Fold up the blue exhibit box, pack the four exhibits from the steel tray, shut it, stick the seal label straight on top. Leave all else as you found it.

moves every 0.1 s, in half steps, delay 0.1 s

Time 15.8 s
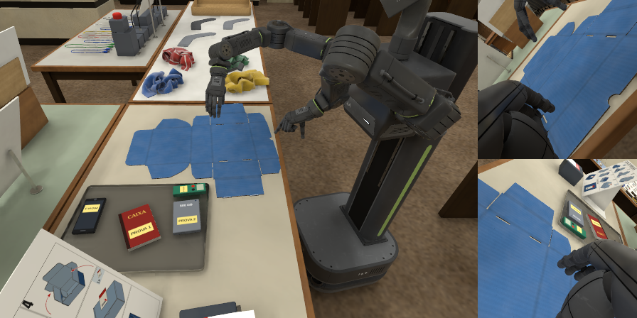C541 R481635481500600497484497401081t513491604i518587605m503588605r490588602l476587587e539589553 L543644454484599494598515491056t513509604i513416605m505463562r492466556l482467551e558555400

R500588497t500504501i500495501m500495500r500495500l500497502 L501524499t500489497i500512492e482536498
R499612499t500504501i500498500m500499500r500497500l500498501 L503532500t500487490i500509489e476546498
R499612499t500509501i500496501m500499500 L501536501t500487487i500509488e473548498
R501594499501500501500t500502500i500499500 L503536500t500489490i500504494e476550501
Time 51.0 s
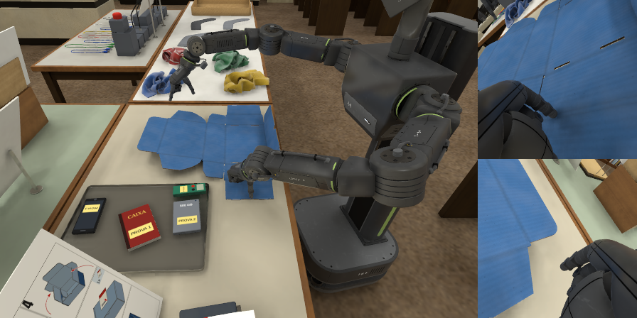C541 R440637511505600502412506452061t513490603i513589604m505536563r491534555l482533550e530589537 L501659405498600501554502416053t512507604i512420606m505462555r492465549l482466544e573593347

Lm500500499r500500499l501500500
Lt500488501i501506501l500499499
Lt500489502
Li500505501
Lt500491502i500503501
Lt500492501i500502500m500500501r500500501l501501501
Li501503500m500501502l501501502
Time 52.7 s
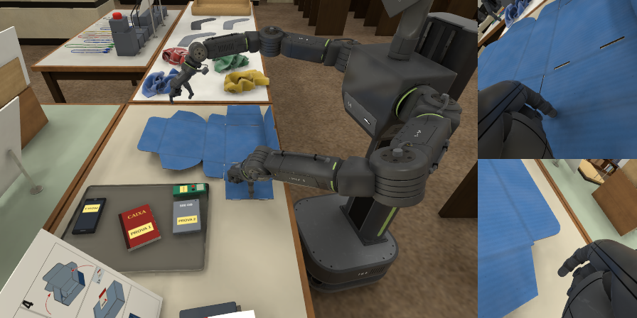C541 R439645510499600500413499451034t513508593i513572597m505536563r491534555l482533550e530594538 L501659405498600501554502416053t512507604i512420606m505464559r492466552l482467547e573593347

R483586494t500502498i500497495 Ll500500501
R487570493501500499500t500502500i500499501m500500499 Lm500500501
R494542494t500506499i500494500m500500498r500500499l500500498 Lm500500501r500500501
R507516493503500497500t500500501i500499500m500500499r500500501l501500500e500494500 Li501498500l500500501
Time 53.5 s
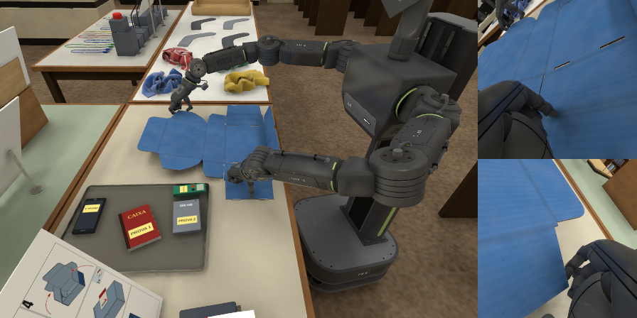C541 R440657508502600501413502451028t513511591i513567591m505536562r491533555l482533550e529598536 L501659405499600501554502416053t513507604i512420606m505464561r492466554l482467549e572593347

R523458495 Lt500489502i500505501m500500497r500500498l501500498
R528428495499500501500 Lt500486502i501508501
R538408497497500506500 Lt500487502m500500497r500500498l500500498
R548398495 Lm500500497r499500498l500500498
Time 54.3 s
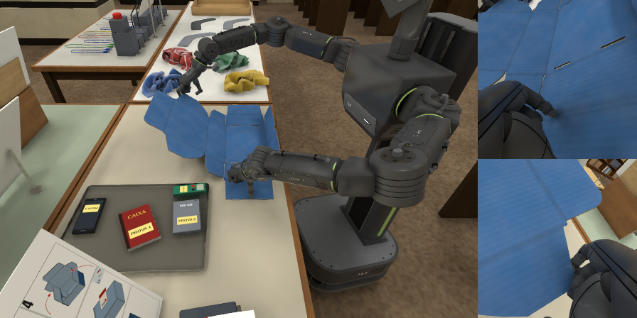C541 R452633508499600501412499452030t513510591i513570591m505536562r491534556l482533550e540582553 L501659405499600501554502416053t512507604i512420606m505463555r492466550l482466545e573593347

R593422502500486497500 Lt500491502m500499500
R602430502502482496500i500498500
R609438501503480494500 Lt501489502i501506501
R615450501503478492500m499500500 Lt501486502i501508501r500499499l500499499
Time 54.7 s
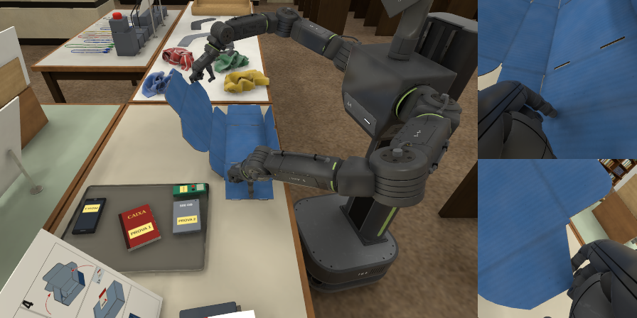C541 R470619509499600501417500445030t513510591i513570592m506537562r491534556l482533550e550579564 L501659405499600501554502416053t512507604i512420606m505462555r492465549l482466544e572593347

R619462503503476492500i501497500 Lt501485502i501510501m500500499
R620478504504470493500e565514551 Lm500500498
R622492506504466493500 Li501509501r500499499l500500499
R619506506504462493500i500498499 Lt501487502i501507501
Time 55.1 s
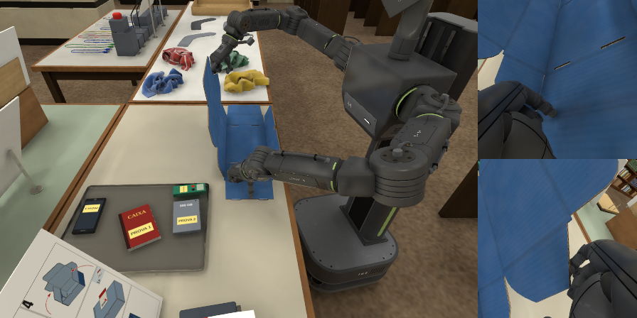C541 R487615510501600503424503435030t513510591i513569592m505536562r491534556l482533550e561581572 L501659405498600501554502416053t512507604i512420606m505462553r492464548l482465544e572593347

R614520504506458492500 Lt501489502i501506501
R602534502506456492500 Lt501490502i501504501m500500501r500501500l501500501
R588544499504456493500 Lt500492502i500503501m500500502r500501501
R564548494504460493500 Li500502500m500501503r500501502l501501502
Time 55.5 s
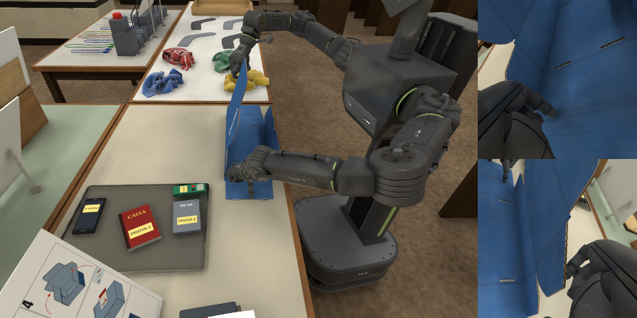C541 R505618511503600506440507420029t513510591i513568591m505536562r491534556l482533550e569587578 L501659405498600501554502416053t512507604i512420606m505462553r492464548l482465543e572593347

R544548488503464494500 Lm500501503r500501502l500501502
R527548485504468496500 Lt501489502i501506501
R520550483503470497500i500501500 Lt501487502i501507501m500499499r500500499l500499500
R513562482499464499500 Lt501489501i501506501l500499499
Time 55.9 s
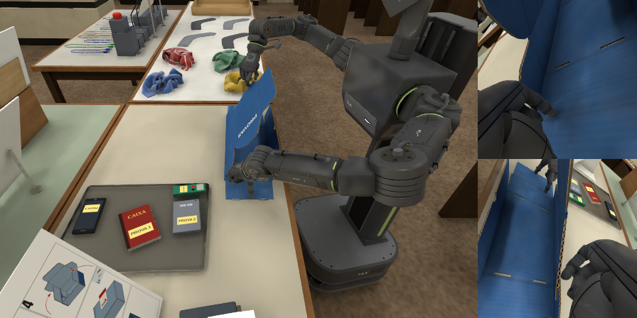C541 R513625510503600509457509410029t513510591i513567591m505536562r491534556l482533550e571590579 L502659405498600501554502416053t512507604i512419606m505463556r492465550l482466545e572593347

R507572482494462500500 Lt501490502i501505501
R503562486494466500500i500501501 Lt501491502i501504501
R500540492i500501501 Lt501492502i501503501m500501501r500500501l500501501
R500504497500496500500i500502501 Lt501494501i501501500m500501502r500500502
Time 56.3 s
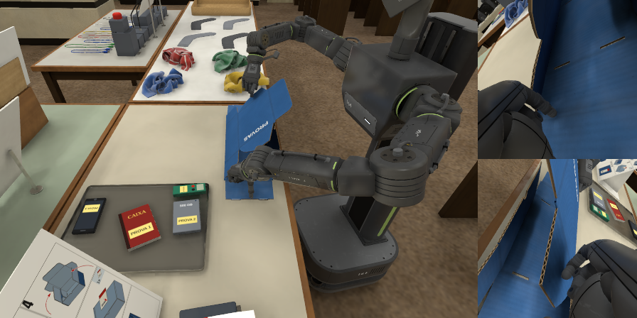C541 R514635508502600507476507403029t513510591i513568591m505536562r491534556l482533550e569591578 L501659405498600501554502416053t512507604i512419606m505462555r492465548l482465544e572593347

R499478501503512500500 Lm500501503l501501502
R498460504506522500500 Lt501492502i501503501m500500502
R494450508507528499500 Lt500492502i500502501
R481434512503536500500 Lt500494501i500501500r500501501
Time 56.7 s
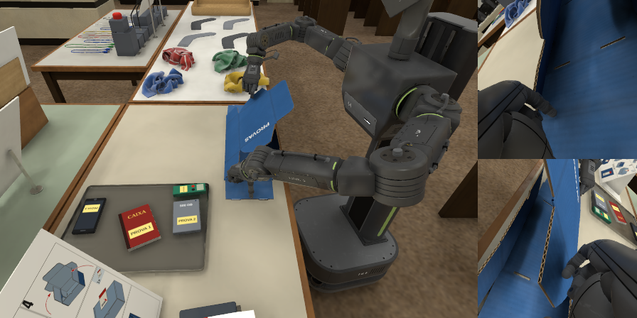C541 R514632509502600508470509405030t513510591i513570592m505536562r491534556l482533550e570591579 L501659405498600501554502416053t512507604i512419606m505463558r492465550l482466546e572593347

R464422515500542500500 Lt501493501i501502500
R445422511496546501500i500499500e489470491 Lt501488502i501507501
R431434505494548503500 Lm500500498r500499498l500499499
R418450498496548504500 Lt501490502i501505501
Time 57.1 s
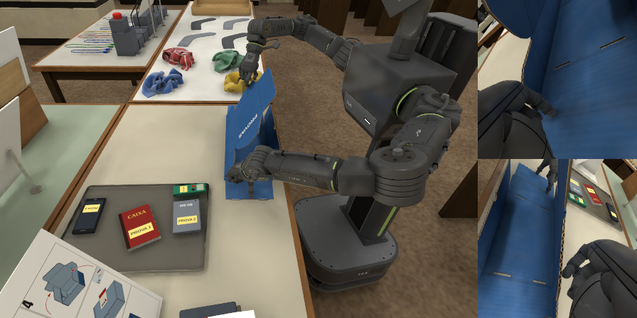C541 R509620511504600507450508414030t513510591i513570592m505536562r491534556l482533550e569587578 L501659405498600501554502416053t512507604i512419606m505463558r492466551l482466546e572593347

R411464494496546504500i500499500 Lt501492502i501503501
R410476489496540504500 Lt501493501i501502500m500500501r500500501
R413488489496534504500 Lt501494501i501501500l500501501
R418496490498528504500 Lt501493501i501502500m500500502
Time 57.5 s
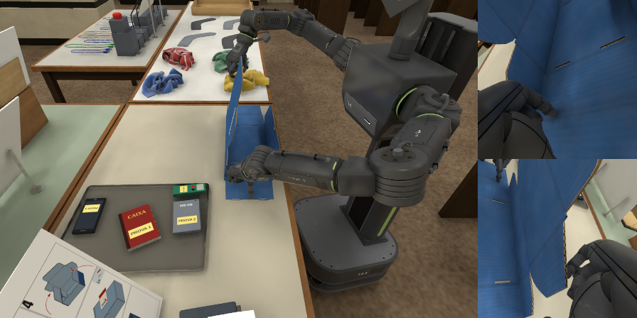C541 R495614511504600503430505429030t513510591i513569592m505536562r491534556l482533550e562582574 L501659405498600501554502416053t512507604i512419606m505463556r492465550l482466545e572593347

R425504491500524503500 Lr500501501
R432506493500518503500 Lt500494501i500501500m500500501l500500501
R441510493500514503500 Lt500495501i500500501m500500501r500501502
R448512497501512501500 Lm500500502l500500501
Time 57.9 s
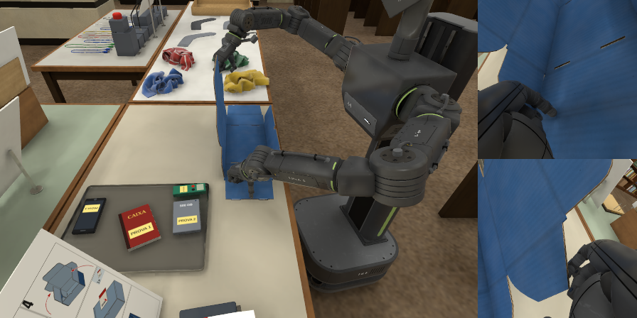C541 R482615510503600502421504439030t513510591i513569592m505536562r491534556l482533550e556579569 L501659405498600501554502416053t512507603i512419606m505463558r492466552l482466547e572593347

R455512505501508501500 Li500499500l500500501
R458512526500508503500e490500493 Lt501496501m500500502r500500501l500501501
R466516549497508506500e510508510 Lt501492502i501503500
R480532572493514513500 Lt501490502i501504500m500500498r499499499l501500499
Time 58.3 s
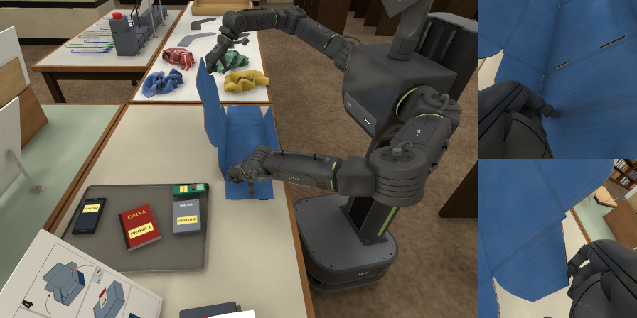C541 R476616512503600502418503443030t513510591i513569592m505536562r491534556l482533550e554579567 L501659405499600501554501416053t512508603i512420606m505463560r492466553l482467548e572593347

R495544579490520518500 Lt501489502i501504500r500500498l501499498
R503538561493518515500 Lt500487502i500506500
R505522531 Lt500486503i500507501m500500497r500500498l500500498
Lr500500498l500500498
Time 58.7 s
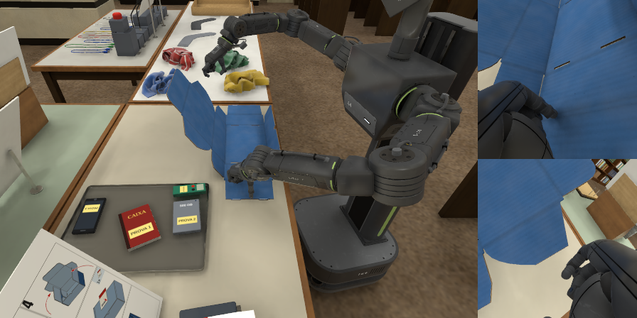C541 R475622523495600497413494451030t513510591i513569592m505536562r491534556l482533550e561585573 L501659405499600501554502416053t512508603i512421607m505463558r492466551l482466546e572593347

Lr500500498
Lt501483503i501509501m500500498r500500498l500499498
Lt501480502i501512500m500500498
Lt501478502i501514500m500500498r500499498
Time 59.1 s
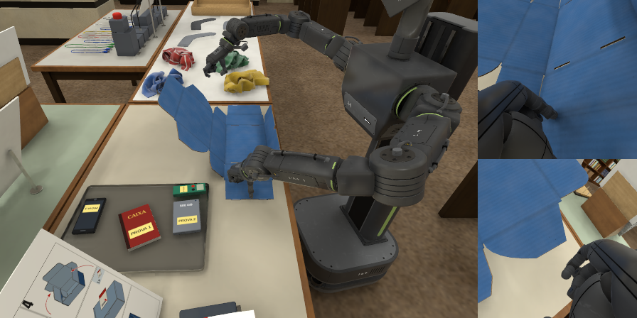C541 R475622524494600497413493452030t513510591i513569592m505536562r491534556l482533550e561585574 L501659405498600501554502416052t512508604i512422607m505463555r492466549l482466544e572593347

Lt501478502m500499498l500499499
R493502496 Lt501481502i501513501
Lt501485502i501509501r499499499
Lt501488502i501506501
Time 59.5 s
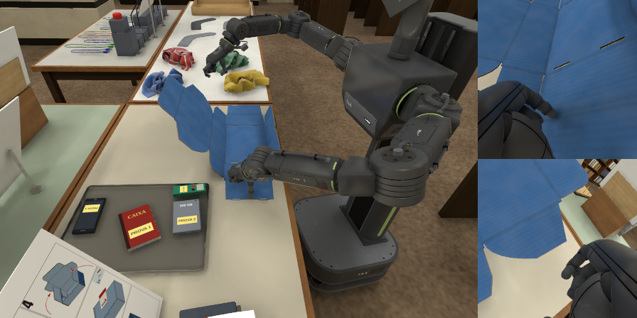C541 R474623524494600497413493451030t513510591i513569592m505536562r491534556l482533550e561585573 L502659405498600501554502416053t512507604i511420606m505462553r492465547l482465543e573593347

Lt501491502i501504501m500500501r499499500
Lt501492502i501502501m500500502r500500501l500501501
Lt501494501i501501500m500501503r500500503l501501502
Li501500500m500501503r500501503l501501503
Rt501500501i500501500 Lt501493501i501501500m500501503r500501503
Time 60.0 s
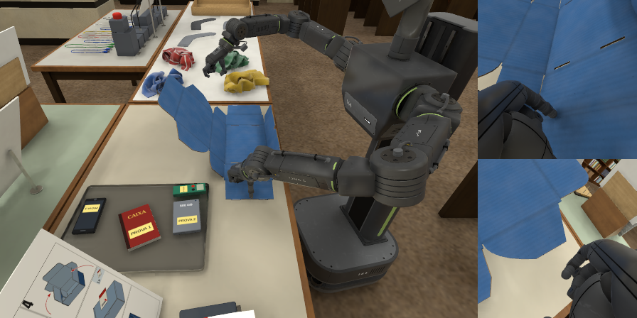C541 R474623524494600497413493451030t513510591i513569592m505536562r491534556l482533550e561585573 L501659405498600501554502416053t512507604i512420606m505463556r491465549l482466545e572593347

Rt519510504i500512503m500500510r500499503
Rt538527500i502529504m499517534r499502521l500499509
Rt544545488i504543494m498559541r496531543l496511530
Rt529556475i508536489m499587516r494576532l487546535
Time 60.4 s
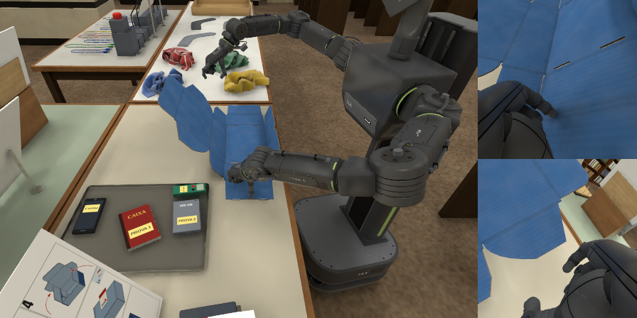C541 R474623524494600497413493451030t548532593i514596596m504551596r491536578l482532561e561585573 L501659405498600501554502416053t512507604i512420606m505463557r491466551l482466546e572593347

Rt501554470i507519490m500573493r495582508l483567515
Rt487538477i506508494m501538483l485557495
Rt489517489i502502499m500510492l495528487
Rt493501502i497487512m500489508r500500499l499507494
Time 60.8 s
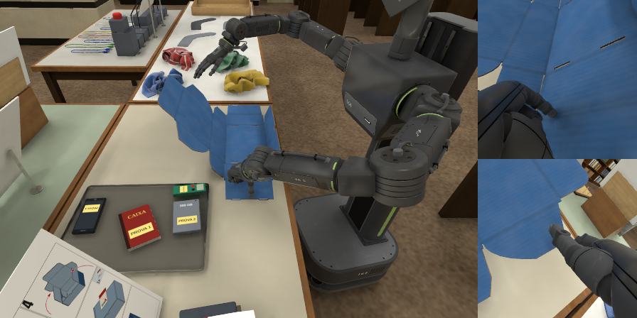C541 R474623524494600497413493451023t552585562i522617584m504624590r486616587l465598577e561585573 L501659405498600501554502416053t512507604i512420606m505463557r491466551l482466546e572593347

Rt495485511i492460523m499450515r501471514l502489507
Rt487473512i494435520m501420492r504431503l508455510
Rt478464505i497440509m502428464r505425474l515436487
Rt474466496i500459499m499461459r505448459l513448467
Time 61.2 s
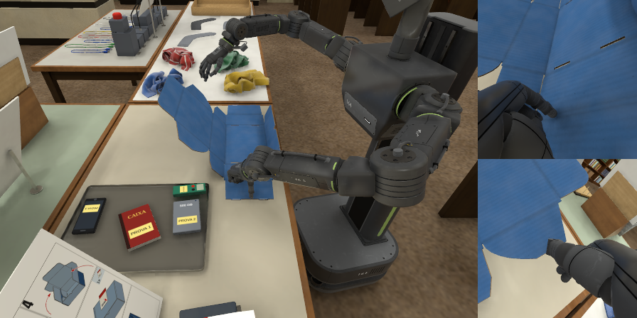C541 R474623524494600497413493451000t538563574i515556608m505548589r489552592l471556586e561585573 L501659405498600501554502416053t512507604i512420606m505463557r491466551l482466546e572593347

Rt482476494i500483496m499488476r502481467l510477465
Rt489486497i500494498m501498494r501497488
Rt495495498i500497499m501500497r500499494l501500494
Rt497498498m501500497r500500496 L503532494t501494501i501500500l500501501
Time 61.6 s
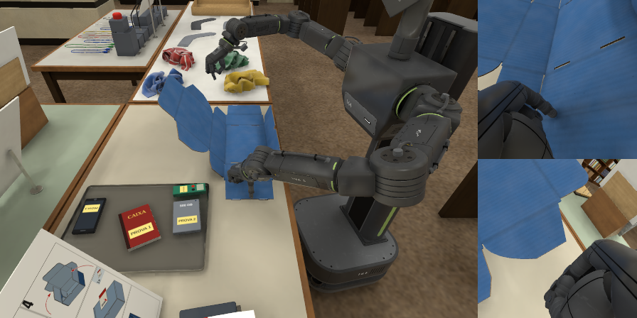C541 R474623524494600497413493451000t519538569i515541604m505536565r492533559l481533551e561585573 L501659405498600501554502416053t512507604i512420606m505463557r491466551l482466546e572593347

L503532489m500500501r500500501 B499500497
Ri500498500 L503532480503498500500t500495501i500499500m500500502l500501502 B497499494
Ri500499500 L504530469503496500500r500500502 B495498490
L504530460501494499500t500495502m500500502 B493497486
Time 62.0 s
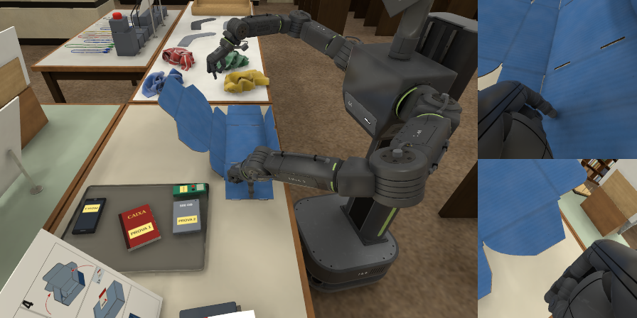C541 R476623526494600497412493453000t518538567i515540605m505537562r492533556l481533550e564585575 L501659405498600502553502415053t512508603i511421606m505464559r491466552l482467548e573593348

L504530452501492499500i501497500 B492497483
L503530445501490499500r500500501l500500501 B491497481
L503530439500490500500i502497500m500500501 B490496479
L502530435499490499500t502490502i502501500 B489496478
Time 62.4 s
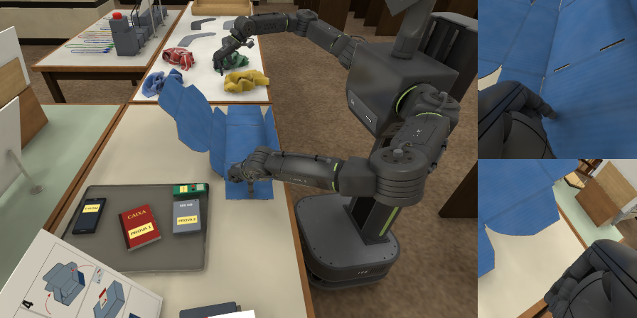C541 R483623537494600497410493458000t518538567i515540605m505537562r492533556l481533550e573585580 L501659406498600502553503415055t511510603i511420606m505464560r491466554l482467549e574595349

L502530432500490500500t502484503i502507501m500500498r500500498l501499499e525514479 B489496478
L502530432500490497500t502479503i502512501l501499498e523512481 B489496478
L502530432500490497500t503480503i503510501m500500497e523510481 B489496478
L503530436500490497500t503483503i503508501m500500497r500500498l500500498 B490497479
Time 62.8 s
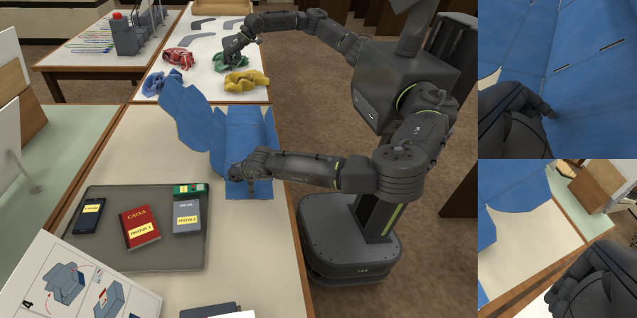C541 R493623549494600498407493464000t518538567i515540605m505537562r492533556l481533550e585585586 L501659406497600502553503415056t510511603i510421606m505464558r492466552l482466547e575595352

L503530442500490497500t503485503i503506501r500500498l500500498 B491497482
L501530449500492497500t503487503i503504501m500500497r500500498 B493497485
L501530458500494497500t503489503i503502501m500499498r500499498l500499498 B494498488
R497502497 L502530468501496499500t502491502i502501501m500499500r500499500l500499500 B496499492
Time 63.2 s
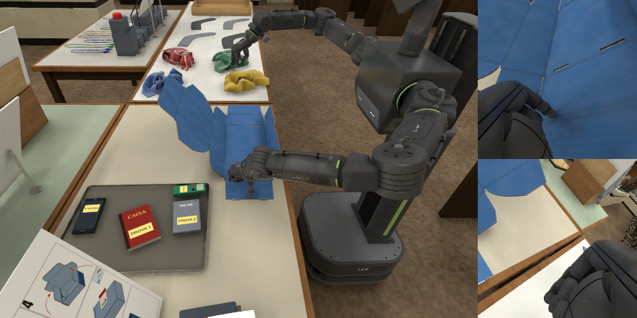C541 R500623557493600498406493468000t518538567i515540605m505537562r492533556l481533550e594585590 L501659406498600502553503415056t511510603i511419605m505463555r492465550l482466545e576595354

L503530477t502492502m500500502r500500501l500500501 B498499496
Li502501501m500501503r500501502l500501502
Lt501491502i501504501
Lt501489502i501506501
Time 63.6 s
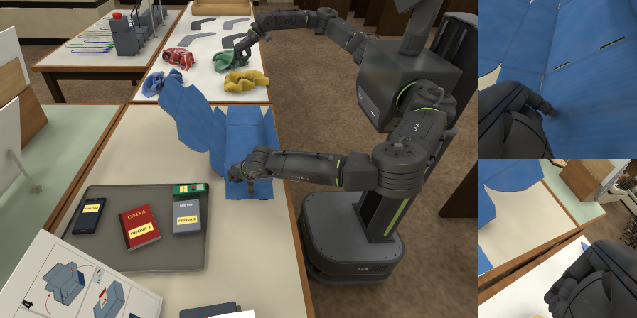C541 R501623558493600498405493469000t518538567i515540605m505537562r492533556l481533550e595585590 L501659405499600501553501416054t512508604i512418606m505464558r492466551l482466546e576595354

Lt501485502i501510501m500499498r500499499l501500499
Lt501484502i501512501m500500498r500499498l501499498
Lt501486502i501511501m500500497
Lt500488502i500508501m500500498r500500498l500500498
Lt500491502i500506501r500499499l500500499
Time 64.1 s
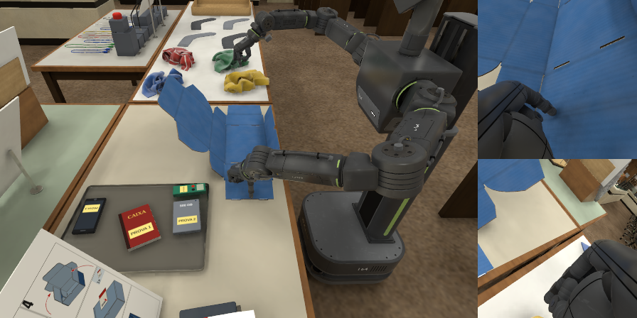C541 R501623558493600498405493469000t518538567i515540605m505537562r492533556l481533550e595585590 L501659405499600501554501416054t512507604i512417605m505463554r492465549l482466544e576595354

Lt500492502i500504501m500499501
Lt500494501i500503501m500500502r500500501l500500502
Lm500500503r500501503
Lt500495501i500502501m500501503l500501503
Lm500500503r500501503
R483512480493500501500 Lt500496501i500501500l500501502
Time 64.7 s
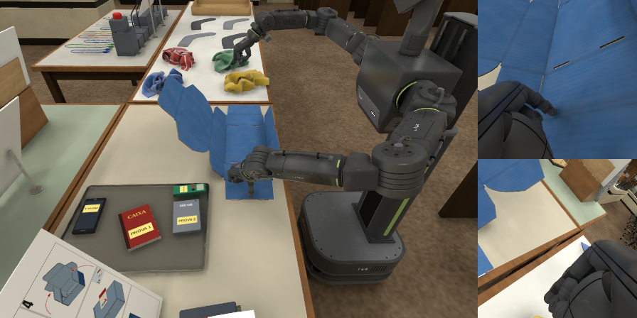C541 R501623558493600498405493469000t518538567i515540605m505537562r492533556l481533550e595585590 L501659405499600501553501416054t512507604i512417606m505463558r492465551l482466546e576595354

R457536450480498502500 Lt500495501i500502500m500500502r500500502
R432558423470496504500 Lt500492502i500505501
R416572406463496505500 L503532494t501493502i501504501m500500499r500500499l501499499
R412578399460496508500 Lt501494502i501503501
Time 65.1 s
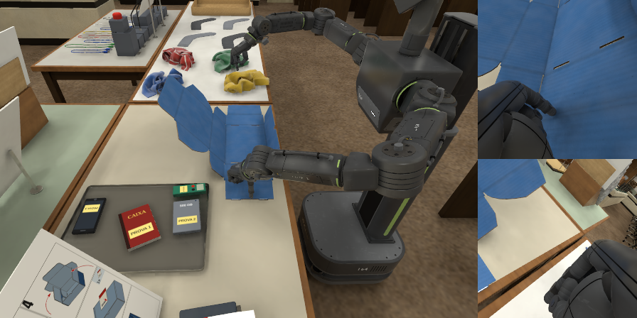C541 R494628550493599487406489468000t518537567i515540605m505537562r492533556l481533550e587586587 L501659405499600501553501416054t512507604i512417605m505464560r492466553l482467548e576595354

R410580397457496508500 Lm500500499
R410580397457496508500 Lt500491502i500506501m500500499
R410582397459498509500 Lt500488501i500509501m500500498r500499498l500500499
R416582398460498508500 Lt500486502i500511502r500500498l500500498
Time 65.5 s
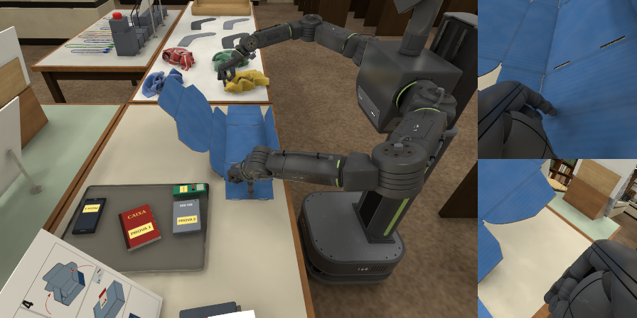C541 R480640534491593465407479469000t518537567i515540605m505537562r492533556l481533550e573595578 L501659405499600501554502416054t512507604i513418606m505463558r492466552l482466547e576595354

R426580396460498508500 Lm500500497r500500498
R456570401467498506500e453580440 Lt500487502i500509501r499500498l500500498
R496552409e481544471 Lt500488502i500508501m500500498
R533522430 Lt500487502i500509501m500499498r500499498l500499499
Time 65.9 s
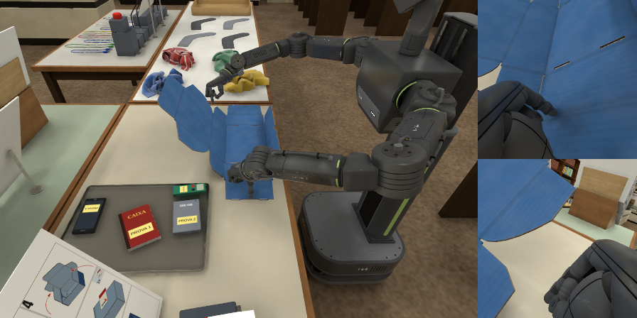C541 R470652517489584447409470472000t518537567i515540605m505537562r492533556l481533550e564608568 L501659405499600501553502415054t512508604i513418606m505463555r492466549l482466544e577595354

R559488458 Lt500488502i500508501l500499499
R571466473 Lt500490502i500506501r500499499
R581458472 Lt500491502i500505501m500500501r500500501l500500501
R579460458 Lt500492502i500503501m500501502r500500502
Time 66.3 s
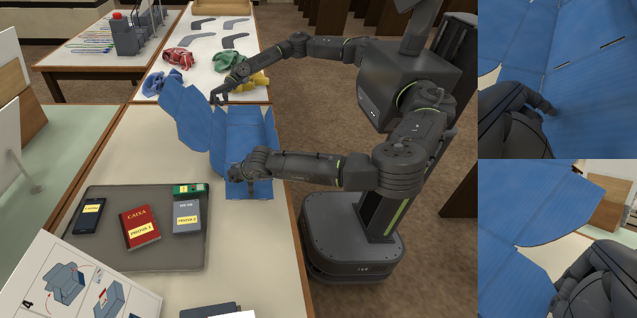C541 R479651510487583445409468474000t518537567i514541605m505537562r492533556l481533550e569601574 L501659405499600501553502415055t512508604i512418605m505462554r492465548l482465543e576595354

R565462441 Lt500493502i500502501m500501503r500501503l500501502
R546468426 Lt500494501m500501503l501501502
R525476416 Lt501491502i501505501
R506488411e452414424 Lt501486502i501510501
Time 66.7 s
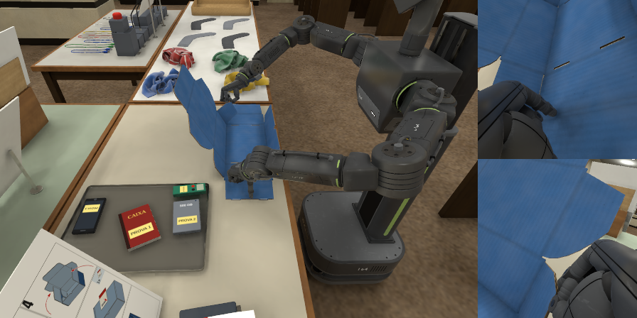C541 R489645501487582444409468474000t518537567i515540605m505537562r492533556l481533550e567584571 L501659405499600501553501416054t512507604i512418606m505464557r492466551l482466546e576595354

R489502411 Lt501479502i501516501m500499498r500499498l500499499
R475518416 Lt501480502m500500498l500500498
R463532427 Lt500483502i500514502m500500497
R460540441i500501500 Lt500486502i500510501m500500498r500499498l500500498
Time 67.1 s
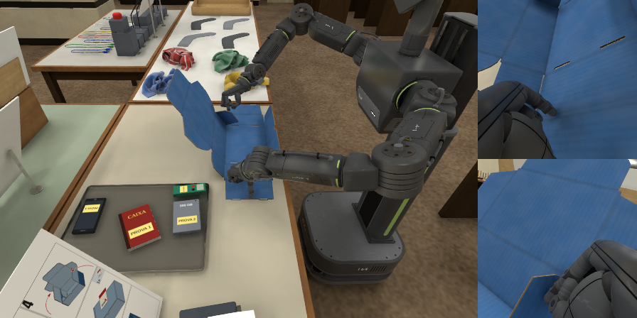C541 R488645488488582445409469473000t518537567i515539604m505537562r492533556l481533550e559578559 L501659405499600501553502416054t512507604i512418606m505463556r492465549l482466545e576595354

R461540457 Lt500489502i500507501l500499499
R470532471 Lt500490502i500505501
Lt500492502i500504501m500500501r500500501l500500501
R489492497 Lt500493502i500503501m500500502r500501502l500501502
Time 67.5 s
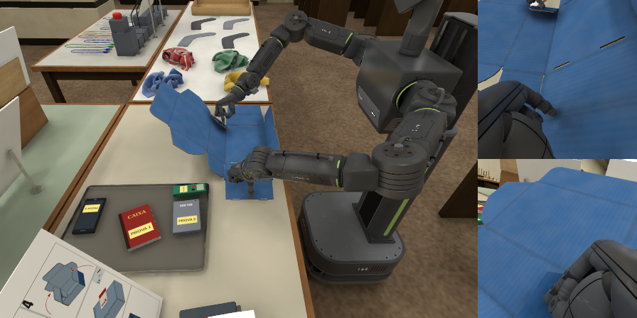C541 R483651481489583445409469473000t518537567i515538604m505537562r492533556l481533550e555584553 L501659405499600501553502415054t512507604i512418606m505463554r492464548l482465543e577595354

R488456511 Lt500494501i500502500m500500503r500501503
R481424521i499503501 Lt500492501i500503500m500500503l501501502
R470406529 Lt500488502i500507501m500500501r500500501
R491418537i499503501 Lt500489502i500506501m500500499r500500499l500499499
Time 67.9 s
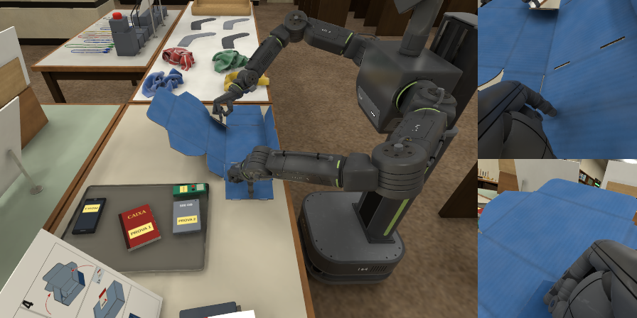C541 R480644483488582445409469473000t518537567i515539604m505537562r492533556l481533550e557581556 L501659405499600501553502415054t512508604i512418605m505463557r492465551l482467546e576595354

R537446550502498496500 Lt500491502i500504501l500499499
R583472561503496492500i500501500 Lt500493502i500503501
R612488568503494489500 Lt500494501i500502500m500500501r500500501l500500501
R623494568502494487500 Li500501500m500500502l500501502
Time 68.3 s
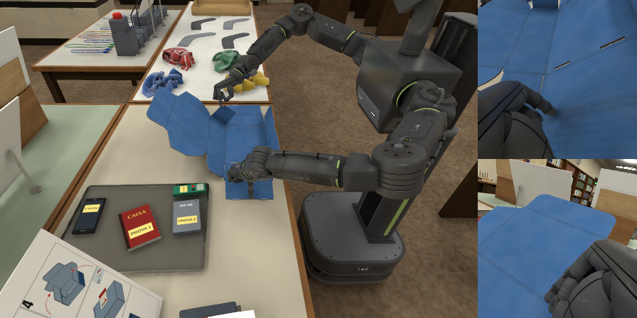C541 R486635492490583445408471472000t518537567i514540604m505537562r492533556l481533550e566574566 L501659405499600501553502415054t512507604i512419606m505463556r492465550l482466545e576595354

R626498568503494486500 Lt500492502i500504501r500501502
R624504567505494482500i500501501 Lt500492502i500503501
R623516565508492476500 Lt500493502i500502501
R619532564509492469500e600550582 Lt501492501i501503500
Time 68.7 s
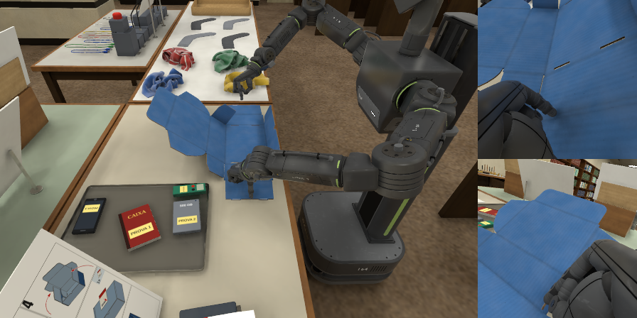C541 R507634504497585447407478470000t518537567i515539604m505537562r492533556l481533550e581570579 L501659405499600501553502415054t512507604i512419606m505463558r492466552l482467547e576595354

R616544564512492464500e594580576 Lt501489502i501507501r500499499l500500499
R613554561515494461500e592592567 Lt501485502i501510501m500500498r500500498l501499498
R610560555515494461500e588590554 Lt501487502i501509502
R603566532512496466500e568582537 Lt501490502i501506501m500500497r500500498l500499498
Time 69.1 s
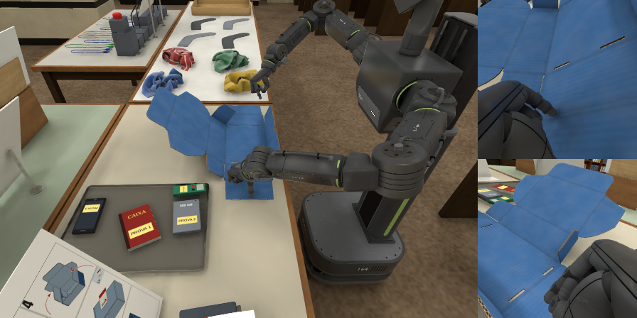C541 R526641515515587452406497466000t518537567i515540604m505537562r492533556l481533550e597583590 L501659405499600501553502416054t512507604i512418605m505463557r492466551l482466546e576595354

R591574496509496478500e543566522 Lt501491502i501504501
R556566463e498542504 Lt501492502i501503501m501500500r499499500l500500501
R511542442e458518488 Lt501493502m500500502
R462512448e435504479 Lt501494501i501502500r500500502
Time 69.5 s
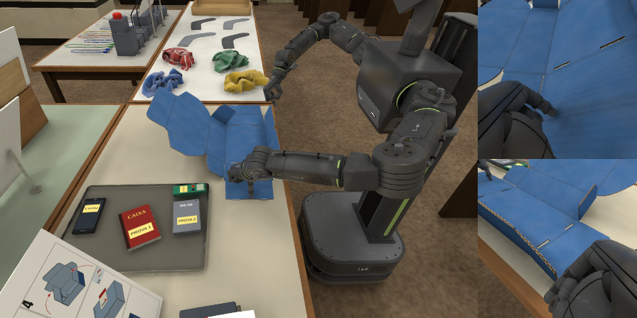C541 R539652515526586457407510464000t518537567i515540604m505537562r492533556l481533550e599591592 L501659405498600501554502416054t512507604i512418606m506463555r492465549l482466545e576595354

R420492471 Lt501490502i501506501
R396484483507506502500 Lt501486502i501510501m500500499r500500499l500500499
R388486469520518503500 Lt501487502i501509501m500500498
R401490448534530506500i499504501 Lt501489502i501506501l500500498
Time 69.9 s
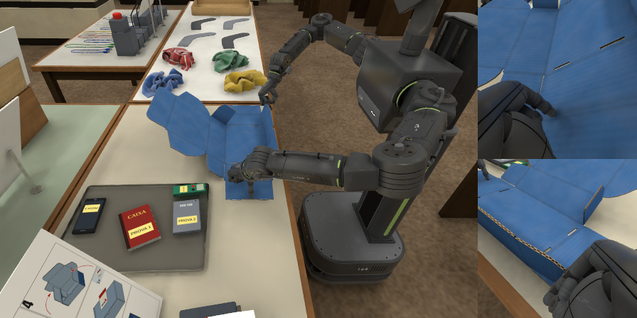C541 R528651511525587458407510466000t518537567i515538604m505537562r492533556l481533550e587589587 L501659405498600501554502416054t512508604i512419606m505463556r492465550l482466545e577595354

R427490429542538509500i499503501 Lt501491502i501504501l500500499
R454488417538536511500 Lt501492502i501503501m500500501l501500500
R474488415525524509500i499504501 Lt501493502i501502501m500500502r500500501l500500502
R492490416i499502501e441476438 Lt500494501i500501500m500500503r500500502
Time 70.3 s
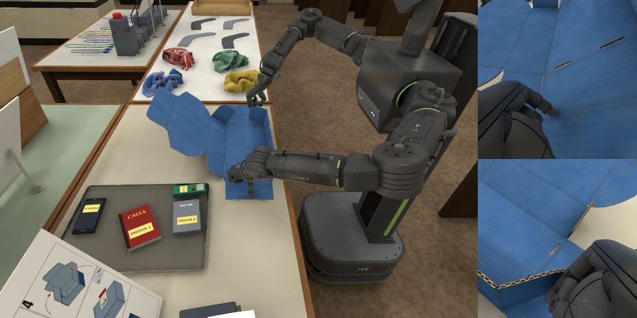C541 R517650501516595472402512486000t518537567i514541605m505537562r492533556l481533550e571582574 L501659405498600501554502416054t512507604i512418606m505463555r492465549l482466544e577595354

R510494421e455482447 Li500502500l500501502
R526496426501502501500i499503501 Lt500490502i500506501
R537502429i500501500 Lt501490502i501505501m500500499l501500500
R542504437i500497499 Lt501492502i501503501r500500499
